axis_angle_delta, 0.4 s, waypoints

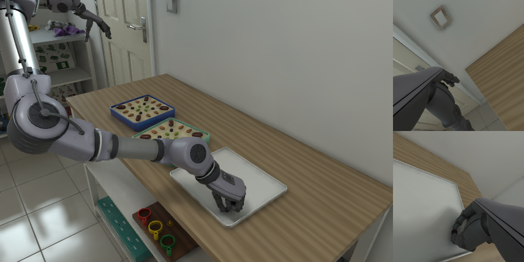R 367 -633 19, 0 0 -100, 83 -55 0, 2, tips 15 33 124, 21 56 125, 5 43 72, -11 40 64, -27 38 58. L 454 443 250, 0 0 -100, -100 0 0, 96, tips 15 12 123, 26 -105 124, 5 -106 125, -16 -106 122, -40 -102 103. Base. Camera -62 -1054 613, 52 69 -51, 80 -60 1

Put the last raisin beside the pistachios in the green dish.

right position: 0.5 1.6 3.7; rotation: 0.00 0.00 1.00 5.4; gripper: 0.0; thumb: 0.1 0.2 -0.1; index: 0.0 -0.2 -0.1; middle: 0.0 0.0 0.0; ring: 0.0 0.0 -0.1; little: 0.0 0.0 -0.1
left position: 0.0 0.0 0.0
base: 0.0 0.0 0.0
